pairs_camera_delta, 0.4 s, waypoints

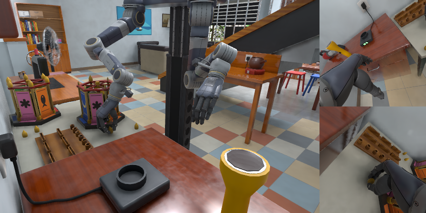R -219 102 861, 12 89 44, -83 33 -45, 13, tips 16 32 125, 24 58 126, 6 61 126, -10 41 62, -21 39 56. L 157 28 716, -1 93 37, 60 -29 74, 96, tips 15 12 123, 21 -106 124, 4 -106 125, -13 -107 122, -28 -104 102. Base. Camera 1181, 1 -93 -37

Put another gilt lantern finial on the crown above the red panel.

R: position x=+3 y=-51 z=-17 rotation rx=-0.3 ry=-9.1 rz=-3.1 grip=-13 thumb thumb_x=+0 thumb_y=+7 thumb_z=-1 index index_x=+0 index_y=-3 index_z=+0 middle middle_x=+0 middle_y=-4 middle_z=-2 ring ring_x=+0 ring_y=+1 ring_z=-1 little little_x=+0 little_y=+1 little_z=-1 | L: position x=+0 y=+0 z=+0 | base forward=+0 left=+0 turn_left=+0.0
